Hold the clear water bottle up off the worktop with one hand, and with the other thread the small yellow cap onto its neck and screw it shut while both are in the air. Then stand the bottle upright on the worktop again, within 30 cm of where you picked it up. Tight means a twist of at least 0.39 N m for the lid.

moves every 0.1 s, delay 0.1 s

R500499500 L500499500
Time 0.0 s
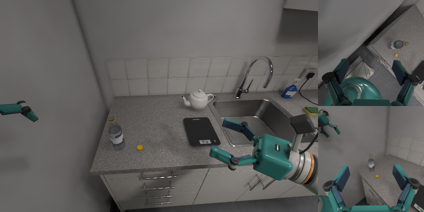C539 R536568302418507556556502583096e568541203 L415562298481590539567482572096e420541211

L506502505500496498500
L514507514501491495500
L524515524501483492500
L531522531501475488494
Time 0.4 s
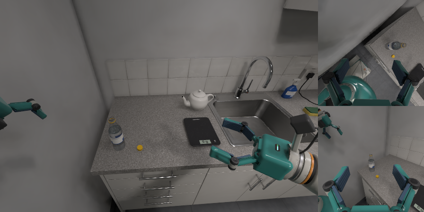C539 R536568302418507556556502582096e568541203 L420564302482591538558478578096e421541214

L535527534502470485500
L535529534502466484495
L533529532502464485500
L531530530501463485497
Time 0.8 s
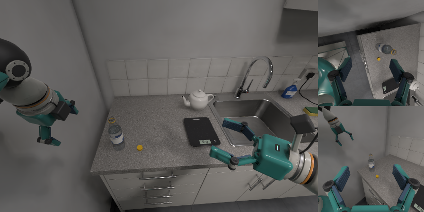C539 R536568302418507556557502582096e568541203 L435577317485594532510469595086e425539228

L529531528501463485500
L527531527501463486496
L526531526500462487500
L526531525499462487497
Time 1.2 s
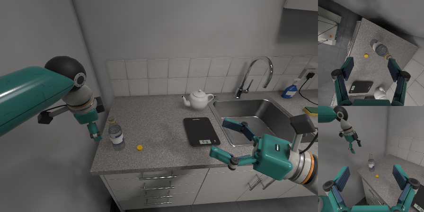C539 R536568302418507556557502582096e568541203 L446589328488596526458471586079e431540244

L525531524499462488500
L523532523498462489496
L522532522498461490500
L522533521498461491496
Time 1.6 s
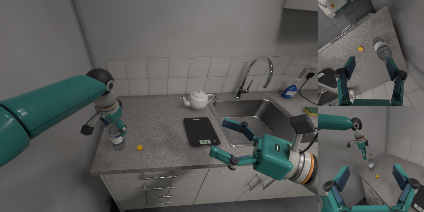C539 R536568302418507556557502582096e568541203 L458606340493598517410487542072e438545260

L521534520497461493500
L520535519497461493497
L519537518497461494500
L517538517496461495500
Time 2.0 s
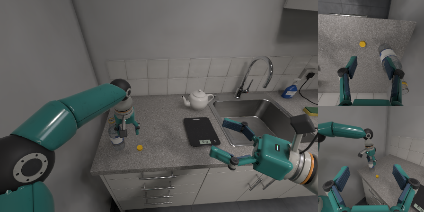C539 R536568302418507556557502582096e568541203 L467622349496600509401498483065e444553275

L516542515496461495497
L514546514496461496500
L510540509497471498500
L504528504499487499500
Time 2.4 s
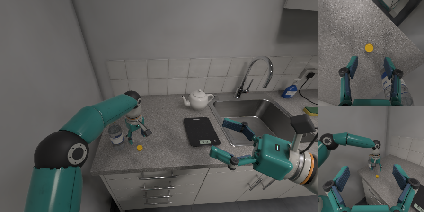C539 R536568302418507556557502582096e568541203 L474641356499600500427500432062e450566288

L501514501500497499500
hold
hold
hold
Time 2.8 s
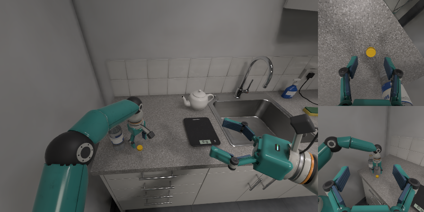C539 R536568302418507556556502582096e568541203 L475647356500600500431500427062e451570291

hold
hold
hold
L500498499
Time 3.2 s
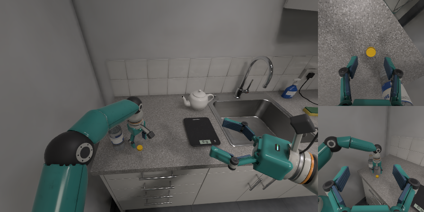C539 R536568302418507556556502583096e568541203 L475647356500600500431500428062e451570291

L500497499
hold
hold
L500501500
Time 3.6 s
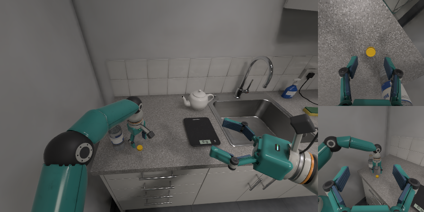C539 R536568302418507556556502583096e568541203 L475646356500600500431500428062e451570291

L500511500500499501500
L500522500500499501489
L500524500
L500521500501500500486
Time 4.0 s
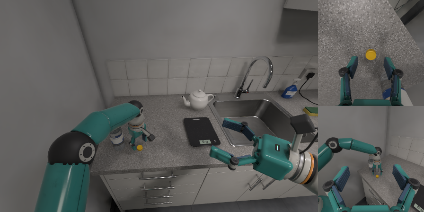C539 R536568302418507556556502582096e568541203 L475652356499600500432499427062e451572292

L500514500
L500508500
L500503500
hold
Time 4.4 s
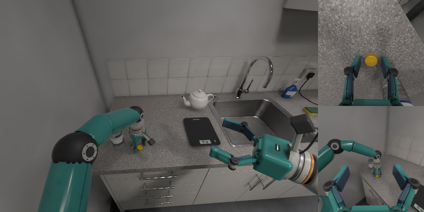C539 R536568302418507556556502582096e568541203 L475659357499600500432500427048e451574294

L500499499
L500499499500500500460
L500499500500500500460
L500499500500500500460
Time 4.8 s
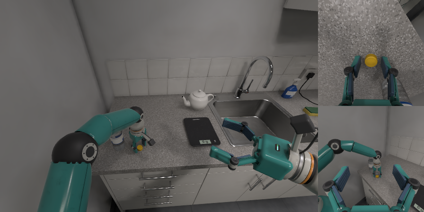C539 R536568302418507556556502583096e568541203 L475659357499600501432500427048e451574294

L500498499500500500460
L500498499500500500465
hold
hold
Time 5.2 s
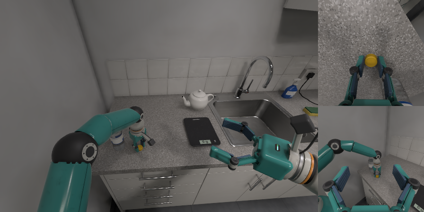C539 R536568302418507556556502583096e568541203 L475659356500600500432500427031e451574294

hold
R490502506501500501500 L500486500500499500500
R479506514502499501500 L499470500500498500500
R469511520502499502500 L496456499502493500500
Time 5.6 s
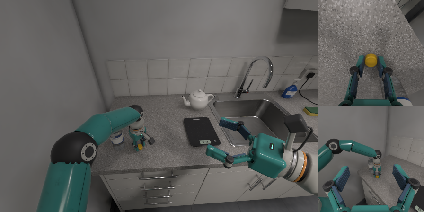C539 R533569304417506556556502583096e569541204 L475655357500600501432500426030e451573293

R463516525503499503500 L494448498503488500500
R461520526503499503500 L491444497504484500500
R461523527502499503500 L489444497505481499500
R462526526501499503500 L487444497505477498500
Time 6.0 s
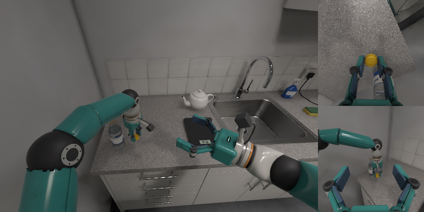C539 R517577315416501554554501584096e578540220 L471633356499600506448505415030e449564286

R463527525501499502500 L484445496506474498500
R464528525 L483446495507472497500
R465529525500499500500 L482446495507470496500
R465530524498499498500 L479447495507469495500
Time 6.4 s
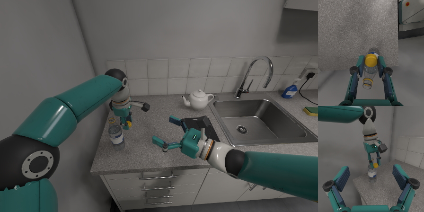C539 R503588325415498553553501585096e576541246 L465612354499599515481514403030e445555277

R465531524497499497500 L477449494508468494500
R465532523497498496500 L473450492508467492500
R466532523497498494500 L472454491507468491500
R466532523497498493500 L476469493505478494500
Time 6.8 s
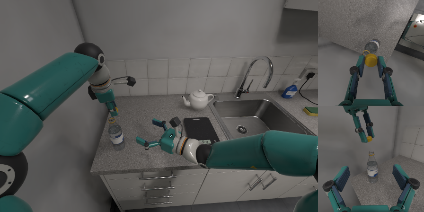C539 R485604337414505550550502586096e567546268 L453587351499596527537526411030e440549268

R465533523497497492500 L482484495503489497500
R465532523496497491500 L490493498501495499500
R465529521496497491500
R473521515498498494500 L501499499
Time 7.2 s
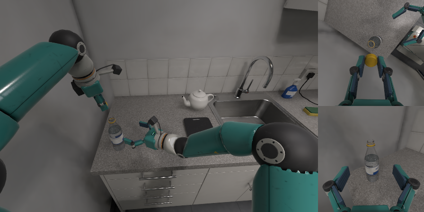C539 R470619347413518545546501589096e555554282 L447581349499595531552527419030e437547264

R483512509
R492504503500500499500
R498500500
hold
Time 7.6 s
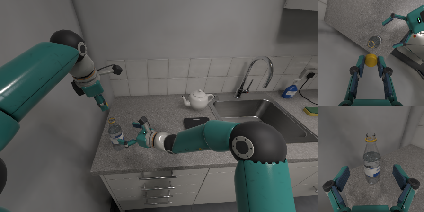C539 R463624351413523544545500589096e548559288 L447581349499595531552527419030e437547264

hold
hold
hold
R500497499
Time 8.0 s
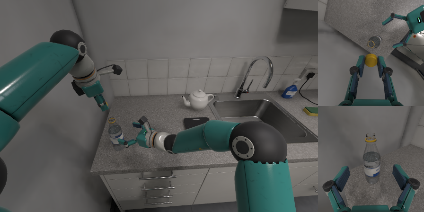C539 R463624351413523544545500589096e548559288 L447581349499595531552527419030e437547264

hold
hold
hold
R498507501
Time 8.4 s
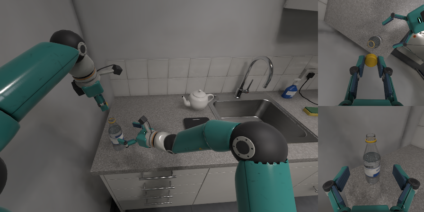C539 R463623351413523544545500589096e548559288 L447581349499595531552527419030e437547264

R494517503
R487525507
R481528511
R476527512
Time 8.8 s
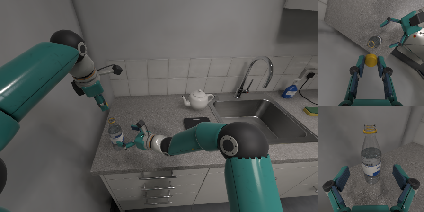C539 R459632353413523544545500589096e545564292 L447581349499595531552527419030e437547264

R474523512501500500493
R475517512
R477511511500501500492
R484505507
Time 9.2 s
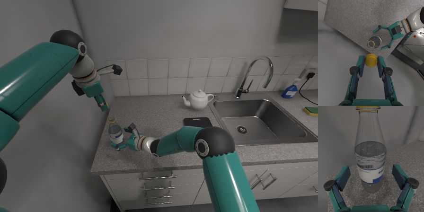C539 R448642359413522544545500589090e535575299 L447581349499595531552527419030e437547264

R491501503
R497499501
R499499500
R500498500
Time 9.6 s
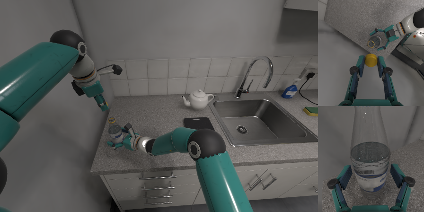C539 R444643361413522544545500589088e531578300 L447581349499595531552527419030e437547264

R500498500500500500460
R500498499500500500460
R500499499500500500460
R500498499500500500460
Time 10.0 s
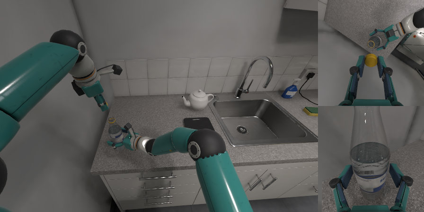C539 R444643361413523544545500589079e531578300 L447581349499595531552527419030e437547264

R500498500500500500460
R500498499500500500460
R500499499500500500490
R500499499500500500490
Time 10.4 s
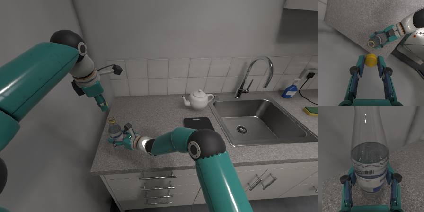C539 R444643361413523544545500589058e531578300 L447581349499595531552527419030e437547264

R500499499500500500490
hold
hold
hold
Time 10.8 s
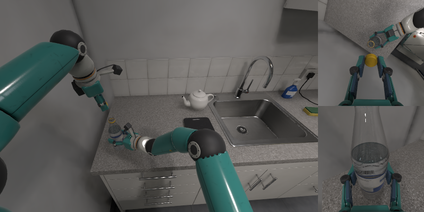C539 R444643361413523544545500589058e531578300 L447581349499595531552527419030e437547264

hold
R500490500 L500500502
R500480502501500500500 L500501505
R500470506505500501500 L500503507
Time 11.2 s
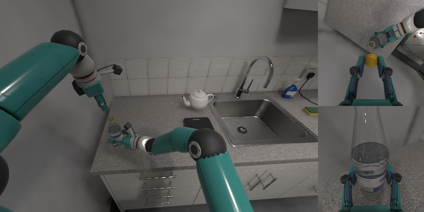C539 R444641361413523544545500589057e531577299 L447581350499595531552527419030e437547264

R500468509509500501500 L500505507
R500473511512500501500 L500506508
R500480511513500501500 L500507508
R500487511513500501500 L500508507
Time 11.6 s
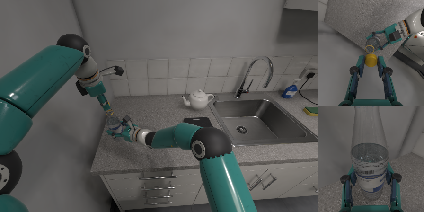C539 R444630365413516547545488588057e532574298 L447584354499595530552527419030e438549268

R500490511513500501500 L500508505
R500493509510500500500 L500506503
R500496506506500500500 L500503501
R501497503
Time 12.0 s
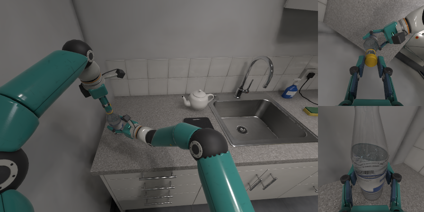C539 R444627370413508548545474585057e532577299 L447588357499595531552527419030e438550270

hold
hold
hold
hold
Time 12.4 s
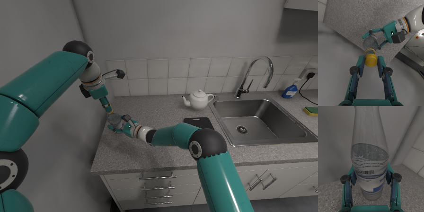C539 R444627371413507549545473585057e532578300 L447588357499595531552527419030e438550270

hold
hold
hold
L500500499
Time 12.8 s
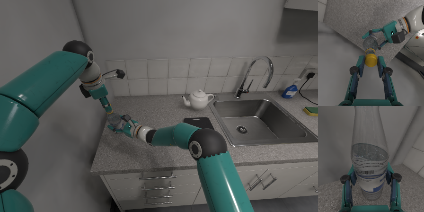C539 R444627371413507549545473585057e532578300 L447588357499595531552527419030e438550270

L500502500
L500503501
L500503502
L500503501501500500500
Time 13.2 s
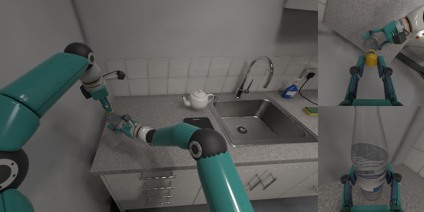C539 R444627371413507549545473585057e532578300 L447590357499595531552527419030e438551270

L500503501
L500503500
L500504500
L500504501
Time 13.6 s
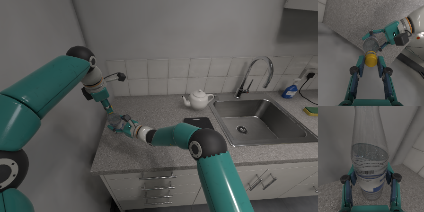C539 R444627371413507549545473585057e532578300 L447592358499595531552527419030e438551270

L500503501
L500504500
L500504500
L500503500
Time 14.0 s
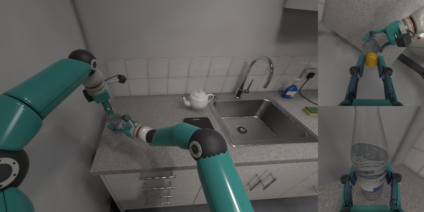C539 R444627371413507549545473585058e532578300 L447594359499595531552527419030e437551270

L500502500
hold
R500497499 L500498499
hold
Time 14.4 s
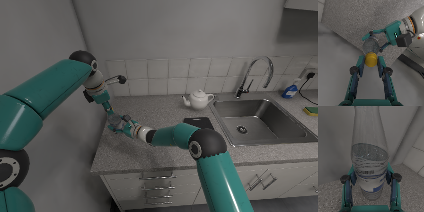C539 R444628371413507549545473585057e532578300 L447595359499595531552527419030e437551271

R501498498500500500500
hold
hold
hold
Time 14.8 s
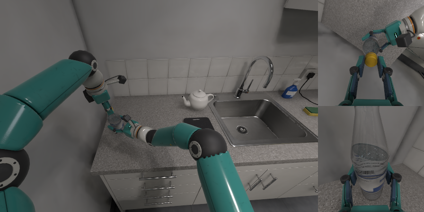C539 R444628371413507549545473585057e532578300 L447595359499595531552527419030e437551271

L500498499500503501500
L501499499500514504500
L501500500500526509500
L500501500500536512500
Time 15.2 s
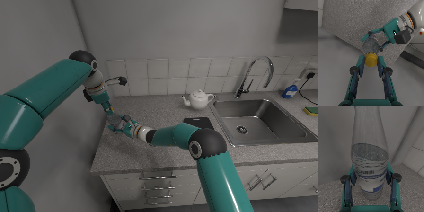C539 R444628371413507549545473585057e532578300 L447595359499595531538529412030e437551271

L500501501500542513500
L500501500500544514500
L500500500501545515500
L501500500501545515500
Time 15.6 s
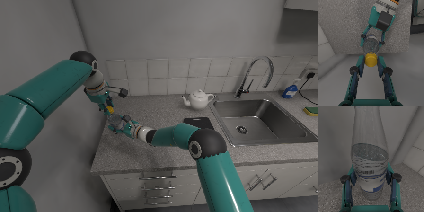C539 R444628371413508549545473585057e532578300 L447595359499595530473529408030e437552271

L501500501500545514500
L501500501500545514500
L501500501501545514500
L501500500501545514500
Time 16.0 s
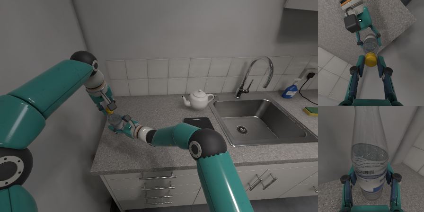C539 R445628371413508549545474585057e532578300 L447596359499595530416516447030e437552271

L501500500501545514500
L501500500501545514500
L501500501500545514500
L501500500500545514500
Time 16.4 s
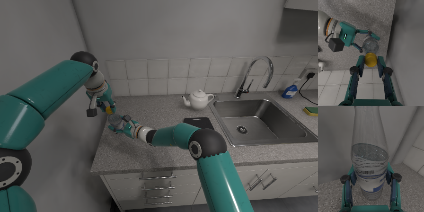C539 R445628371413508549545473585057e532578300 L447596360498595531401494512030e437552271

L501500500500545513500
L501500500500545513500
L502500500500545514500
L502500499500545514500
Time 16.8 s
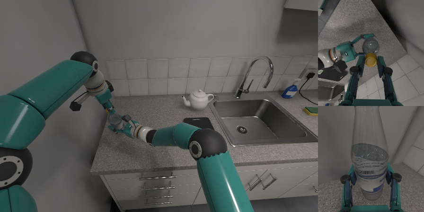C539 R445628371413508549545474585057e532578300 L447596360499595531434476571030e437552272

L502500499500545514500
L501500499500545513500
L501501499500545513500
L501501499500545514500
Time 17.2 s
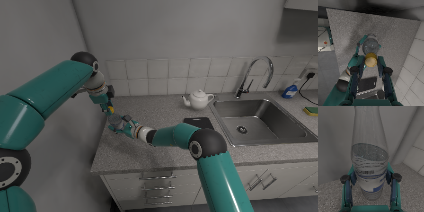C539 R445628371413508549545474585057e532578300 L447596360499595531499469595030e437552271

L501500499500545514500
L501500499499543514500
L501500499499535511500
L501501499500526508500
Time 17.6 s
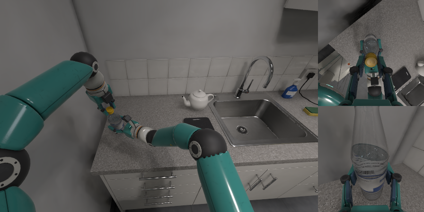C539 R445628371413507549546474585057e532578300 L447596360499595531562476575030e437551271

L501501499500519506500
R499496498 L501500499500513504500
L501501499500509503500
L501501499500506502500
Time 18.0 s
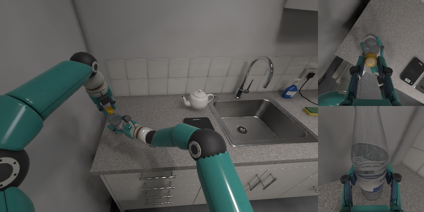C539 R444628371414506550547473584057e531578300 L447596360499595532579481559030e437551271

hold
hold
L501501499499503500522
hold
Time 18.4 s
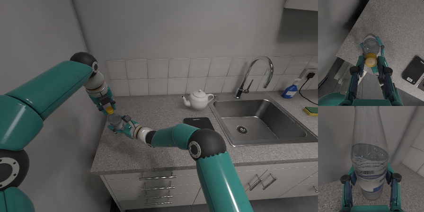C539 R444628371414506550547473584057e531578300 L447596359499595532580482557030e437551271

hold
hold
L501498499
hold
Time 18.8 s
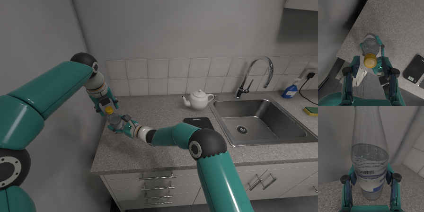C539 R444628371413507548545473585057e532578300 L447597360499595531582483555052e437552271

L501496498501500500514
L500490495
R500498497 L500483491
R500500489497500500500 L500478485502500500500
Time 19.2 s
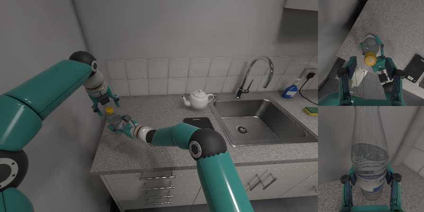C539 R444628371413507549545473585057e532578300 L447594359499595531582482555066e437551270

R501502482494500500500 L500476479505500500500
R501504481490500499500 L501477476509500500500
R500506483486499499500 L501481475512500500500
R500509487484499499500 L500486474513500500500
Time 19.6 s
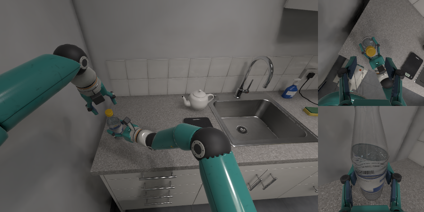C539 R444630364413514547545483588057e532575298 L447585350499591541582477553066e434545259

R500512490486499499500 L500489472513500500500
R500517492491499499500 L500491470511500500500
R501520495495500500500 L501493470508500500500
R501516498 L501495477504500500500
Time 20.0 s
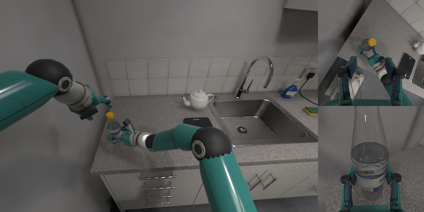C539 R444636361413523543544498590057e532574298 L447581340499583556582468548066e428539238

R501511499 L500497486
R500505500 L500498493500500500500
R500502500
L500499499
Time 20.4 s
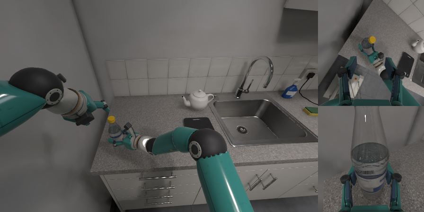C539 R444643360413523543544500590057e531578300 L447580333499581559582466547066e426539230

hold
hold
hold
R500498499500500500530
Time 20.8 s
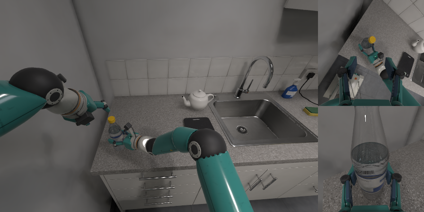C539 R444643360413523543544500590057e531578300 L447581333499581559582467547066e426539230

hold
hold
hold
hold
